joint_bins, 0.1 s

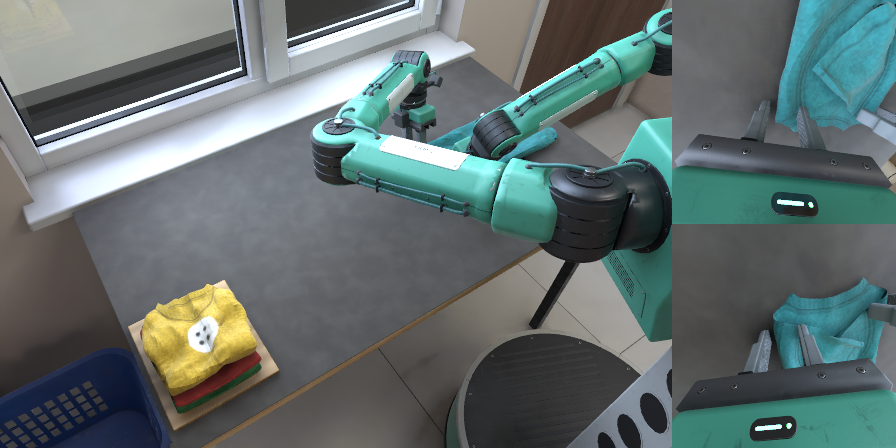R joints 93 -17 -111 87 77 -66 -4, 439 254 20, 25 12 -96, 88 39 27, 36. L joints 74 51 -85 89 94 -90 -28, 580 318 20, -25 -12 -96, -87 -40 28, 36. Torso joints 504. Base. Camera -366 686 921, 63 -12 -77, -16 -99 2

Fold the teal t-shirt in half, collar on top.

128 128 128 128 128 128 128 83 128 128 128 127 128 128 128 84 128 128 128 128
